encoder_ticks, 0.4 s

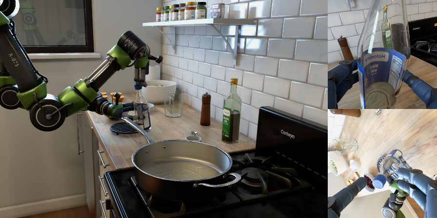R joints -5 16 116 55 -73 145, 599 -20 302, 28 54 -80, -47 -65 -60, 50, tips 0 -34 145, 12 33 147, -12 33 147. L joints -3 -6 94 76 -56 -1, 614 70 129, 95 -31 -8, -32 -91 -25, 56, tips 0 35 144, 12 -37 146, -12 -38 147. Torso joints 755. Camera 243 -1172 485, 35 90 -25, 93 -35 1
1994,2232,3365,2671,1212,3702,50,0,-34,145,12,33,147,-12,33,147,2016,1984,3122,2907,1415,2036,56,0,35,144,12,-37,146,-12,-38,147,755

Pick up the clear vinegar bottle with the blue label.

1955,2285,3246,2578,1361,3754,50,0,-34,145,12,33,147,-12,33,147,2051,2159,2910,2885,1423,1882,41,0,5,135,12,-10,140,-12,-10,140,755
